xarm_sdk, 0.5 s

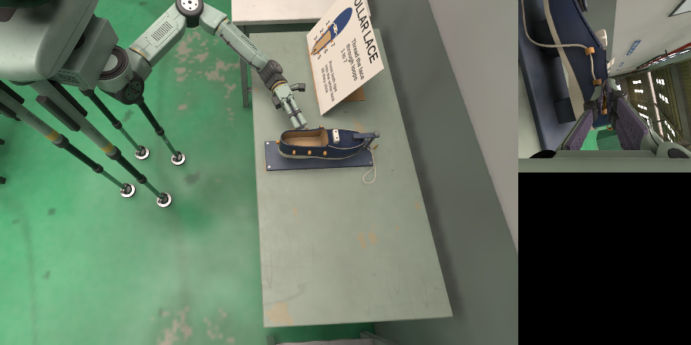R 841 20 125, 57 -82 3, -20 -11 97, 5. Base. Camera 809 -526 1024, -7 35 -93, 98 21 0
arm.set_servo_cartesian([840.5, 20.4, 124.9, 88.4, -13.2, 35.3])
arm.set_gripper_position(34)
base.move(0.0, 0.0, 0.0)

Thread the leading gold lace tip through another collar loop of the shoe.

arm.set_servo_cartesian([842.0, 13.1, 123.6, 90.0, -13.2, 22.5])
arm.set_gripper_position(0)
